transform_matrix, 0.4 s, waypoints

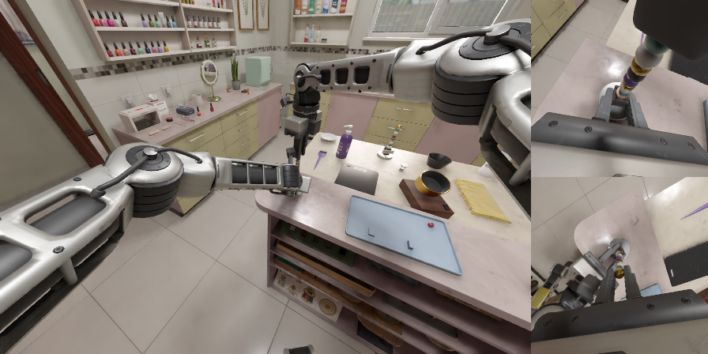R 586 -167 901, 0 0 -100, 65 -76 0, 16. L 585 -165 769, 64 -32 -70, -45 -89 0, 23. Base. Camera 125 -9 1194, 77 -8 -64, -11 -99 0
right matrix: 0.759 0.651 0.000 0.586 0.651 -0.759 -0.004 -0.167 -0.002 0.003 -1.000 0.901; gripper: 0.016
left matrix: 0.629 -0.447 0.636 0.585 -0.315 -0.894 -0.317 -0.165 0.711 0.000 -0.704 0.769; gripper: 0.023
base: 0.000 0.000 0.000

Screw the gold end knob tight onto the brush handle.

right matrix: 0.649 0.761 0.001 0.586 0.761 -0.649 -0.004 -0.167 -0.002 0.003 -1.000 0.901; gripper: 0.031
left matrix: 0.631 -0.445 0.635 0.585 -0.314 -0.896 -0.316 -0.165 0.709 0.000 -0.705 0.769; gripper: 0.018
